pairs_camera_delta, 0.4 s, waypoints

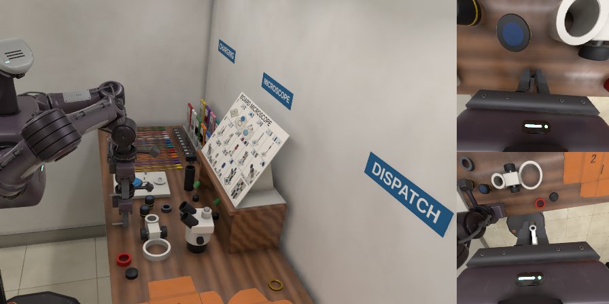R -319 126 1209, -11 88 46, 25 47 -85, 14. L -383 260 1454, -11 89 45, 25 46 -85, 14. Base. Camera 942, 11 -89 -45

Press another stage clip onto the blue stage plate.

R: position x=+0 y=+0 z=+0 grip=-14 | L: position x=+4 y=-35 z=-16 grip=-14 | base forward=+0 left=+0 turn_left=+0.0
